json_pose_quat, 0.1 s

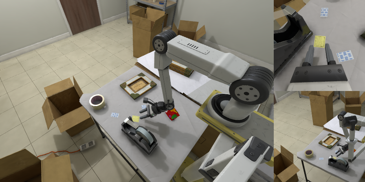R 435 111 49, 55 58 -61, 73 -69 0, 31. Camera 165 425 763, 46 -46 -76, -71 -70 0
{"arm": {"position": [0.435, 0.111, 0.049], "rotation": [0.174, -0.823, -0.355, -0.408], "gripper": 0.031}}

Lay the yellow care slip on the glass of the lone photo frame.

{"arm": {"position": [0.449, 0.126, 0.033], "rotation": [0.166, -0.830, -0.337, -0.412]}}
